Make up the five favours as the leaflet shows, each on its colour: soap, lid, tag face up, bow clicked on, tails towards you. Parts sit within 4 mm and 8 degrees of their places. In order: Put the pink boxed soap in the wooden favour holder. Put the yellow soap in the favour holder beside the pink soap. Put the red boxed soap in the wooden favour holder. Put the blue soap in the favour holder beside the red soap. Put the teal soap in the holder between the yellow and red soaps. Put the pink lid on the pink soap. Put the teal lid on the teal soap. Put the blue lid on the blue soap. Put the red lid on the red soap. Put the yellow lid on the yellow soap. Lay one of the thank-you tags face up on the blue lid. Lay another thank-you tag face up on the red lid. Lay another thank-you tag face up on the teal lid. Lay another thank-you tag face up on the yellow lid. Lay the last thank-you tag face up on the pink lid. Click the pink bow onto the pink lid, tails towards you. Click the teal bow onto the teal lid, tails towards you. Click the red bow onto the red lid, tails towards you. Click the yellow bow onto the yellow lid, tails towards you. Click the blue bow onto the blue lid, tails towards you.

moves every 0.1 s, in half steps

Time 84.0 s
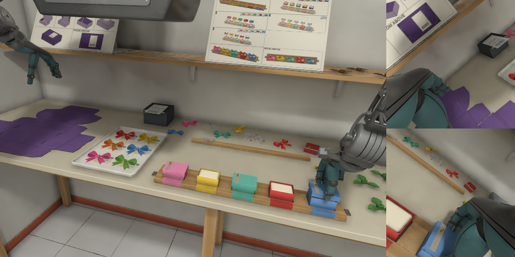C525 R597603384500600500524500597045t516515625i523576626m506575625r490543555e600466354 L364558474500600500464500407096t515512623i521394624m504394625r487393622e378506367

R500512500
R500512500
R500510500
R500512500499500498500
hold
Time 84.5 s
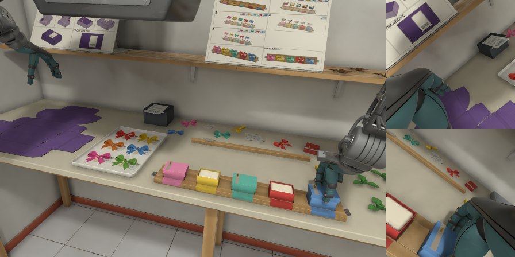C525 R598605384500600499524501597045t516515624i523575626m506575625r490543555e600468354 L364558474500600500463500407096t515512623i521394624m504394625r487393622e378506367

hold
hold
R499502498
R499496498
hold
R501498497
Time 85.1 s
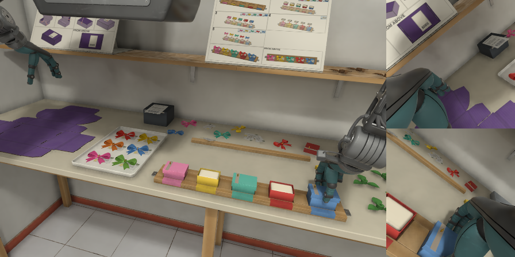C525 R597604384500600499524501597045t516515624i523575626m506575625r490543555e600467354 L364558474500600500464500407096t515512623i521394624m504394625r487393622e378506367

R501502497
R499504498
R500506500
R500506500
hold
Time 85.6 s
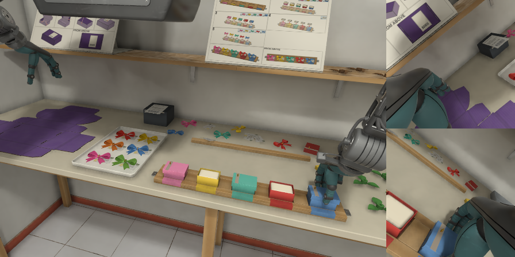C525 R597605384501600499524501597045t516515624i523575626m506575625r490543555e600468354 L364558474500600500463500407096t515512623i521394624m504394625r487393622e378506367

R498502501t499519497
hold
hold
hold
R500504500
R500508500
